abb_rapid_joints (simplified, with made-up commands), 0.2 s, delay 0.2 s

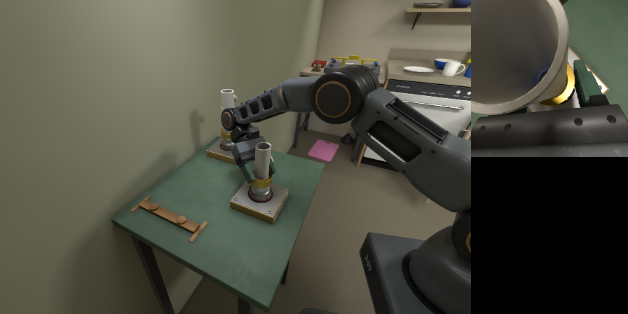R joints 35 58 64 12 108 14, 448 -225 106, -51 59 -62, 76 64 -1, 60. Torso joints 520. Camera 404 302 513, 18 -81 -55, -98 -21 -1
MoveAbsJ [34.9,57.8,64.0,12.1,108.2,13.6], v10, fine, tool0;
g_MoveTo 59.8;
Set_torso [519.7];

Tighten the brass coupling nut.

MoveAbsJ [35.6,57.4,64.8,13.5,107.5,15.1], v30, fine, tool0;
g_MoveTo 53.3;
